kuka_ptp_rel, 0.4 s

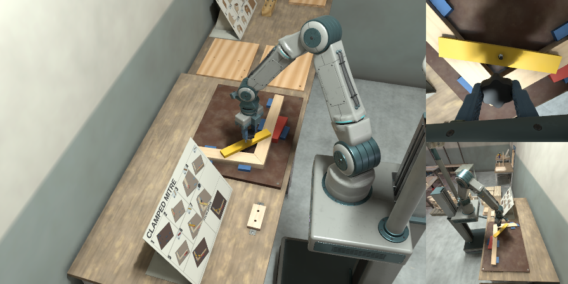R joints 55 34 27 119 -27 35 -154, 424 -231 143, -2 1 -100, -57 -82 0, 39. Torso joints 614. Base. Camera 273 906 1346, 17 -65 -74, -98 -20 -5

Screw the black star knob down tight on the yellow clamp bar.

PTP_REL {A1 -0.67, A2 3.29, A3 -1.99, A4 -0.83, A5 -1.73, A6 -2.59, A7 1.18}
GRIP(29.8)
